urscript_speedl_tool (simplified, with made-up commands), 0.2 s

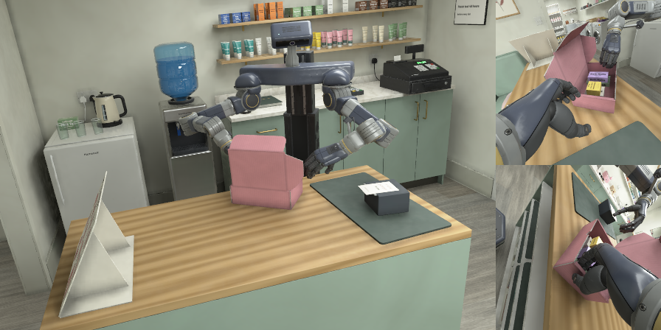R -74 637 1537, -6 97 -25, 96 0 -27, 3, tips 16 41 121, 20 60 124, 4 59 123, -13 57 121, -28 59 110. L 203 567 1380, -27 88 39, 96 19 23, 63, tips 15 -7 124, 21 -86 125, 4 -86 125, -13 -86 122, -28 -89 109. Base. Camera 1555, -3 35 93, 100 8 0

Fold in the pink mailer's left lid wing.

right: speedl(in_tool([0.000, 0.000, 0.000, 0.00, 0.00, 0.00]), a=5)
right: rq_move(255)
right: set_thumb([0.000, 0.000, 0.000])
right: set_index([0.000, 0.000, 0.000])
right: set_middle([0.000, 0.000, 0.000])
right: set_ring([0.000, 0.000, 0.000])
right: set_little([0.000, 0.000, 0.000])
left: speedl(in_tool([-0.057, 0.001, -0.043, 0.27, 0.35, -0.56]), a=5)
left: rq_move(87)
left: set_thumb([0.000, 0.000, 0.000])
left: set_index([0.000, 0.000, 0.000])
left: set_middle([0.000, 0.000, 0.000])
left: set_ring([0.000, 0.000, 0.000])
left: set_little([0.000, 0.000, 0.000])
set_base([0.000, 0.000, 0.00])
